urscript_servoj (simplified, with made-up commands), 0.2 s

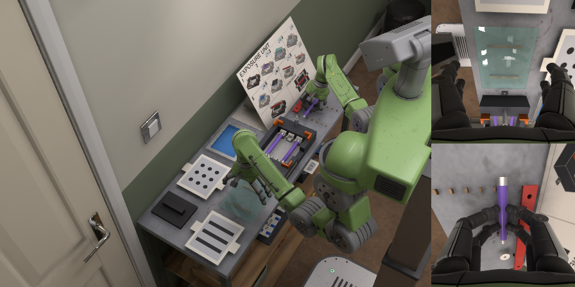R joints 37 -12 58 52 152 108 109, 466 -447 22, 19 0 -98, 98 1 19, 6, tips 19 -11 145, 18 11 146, -18 11 145, -18 -12 146. L joints -17 -18 58 72 120 148 -43, 446 89 89, 0 0 -100, 100 0 0, 126, tips 18 82 142, 18 -81 143, -18 -81 143, -18 81 143. Torso joints 785. Base. Camera -134 942 1562, 41 -50 -76, -82 -56 -7
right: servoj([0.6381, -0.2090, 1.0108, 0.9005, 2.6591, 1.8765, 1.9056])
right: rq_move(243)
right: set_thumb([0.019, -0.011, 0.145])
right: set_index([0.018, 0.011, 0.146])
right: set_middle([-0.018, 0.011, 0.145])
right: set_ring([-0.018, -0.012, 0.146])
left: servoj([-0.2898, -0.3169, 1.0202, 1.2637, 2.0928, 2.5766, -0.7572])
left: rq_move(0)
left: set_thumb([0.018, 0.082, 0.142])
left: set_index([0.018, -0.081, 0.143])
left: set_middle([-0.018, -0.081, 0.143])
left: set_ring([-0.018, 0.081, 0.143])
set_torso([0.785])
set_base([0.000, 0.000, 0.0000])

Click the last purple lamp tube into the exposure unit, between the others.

right: servoj([0.6297, -0.2396, 1.0785, 0.9269, 2.6135, 1.9642, 1.8772])
right: rq_move(255)
right: set_thumb([0.019, 0.017, 0.128])
right: set_index([0.018, -0.031, 0.116])
right: set_middle([-0.018, -0.029, 0.116])
right: set_ring([-0.018, 0.029, 0.117])
left: servoj([-0.2897, -0.3196, 1.0214, 1.2660, 2.0925, 2.5770, -0.7576])
left: set_thumb([0.018, 0.081, 0.143])
left: set_ring([-0.018, 0.080, 0.143])
set_base([0.000, 0.000, -0.0002])
